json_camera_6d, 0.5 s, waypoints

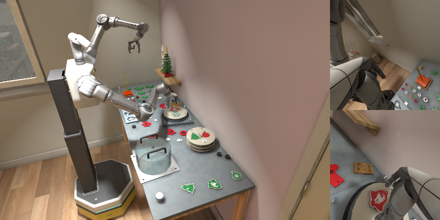R 65 -48 1856, 4 85 52, 80 -34 49, 52, tips 11 4 134, 17 98 136, 7 47 80, -11 43 71. L -278 -530 1898, 4 85 52, 100 -3 -1, 43, tips 12 -10 134, 17 -91 136, 7 -47 80, -11 -43 71. Base. Camera 1845, -3 -85 -52
{"right": {"position": [0.065, -0.048, 1.856], "rotation": [-0.597, -0.402, 0.694, 0.801, -0.339, 0.493], "gripper": 0.052, "thumb": [0.011, 0.004, 0.134], "index": [0.017, 0.098, 0.136], "middle": [0.007, 0.047, 0.080], "ring": [-0.011, 0.043, 0.071]}, "left": {"position": [-0.278, -0.530, 1.898], "rotation": [-0.004, -0.521, 0.854, 0.999, -0.033, -0.015], "gripper": 0.043, "thumb": [0.012, -0.010, 0.134], "index": [0.017, -0.091, 0.136], "middle": [0.007, -0.047, 0.080], "ring": [-0.011, -0.043, 0.071]}, "base": [0.000, 0.000, 0.000]}

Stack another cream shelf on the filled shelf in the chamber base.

{"right": {"position": [0.038, -0.061, 1.838], "rotation": [-0.597, -0.401, 0.694, 0.801, -0.334, 0.496], "gripper": 0.052, "thumb": [0.010, 0.004, 0.134], "index": [0.017, 0.098, 0.136], "middle": [0.007, 0.047, 0.079], "ring": [-0.011, 0.043, 0.071]}, "left": {"position": [-0.278, -0.530, 1.898], "rotation": [-0.004, -0.522, 0.853, 0.999, -0.033, -0.015], "gripper": 0.042, "thumb": [0.012, -0.010, 0.134], "index": [0.017, -0.090, 0.136], "middle": [0.007, -0.047, 0.080], "ring": [-0.011, -0.044, 0.070]}, "base": [0.000, 0.000, 0.000]}
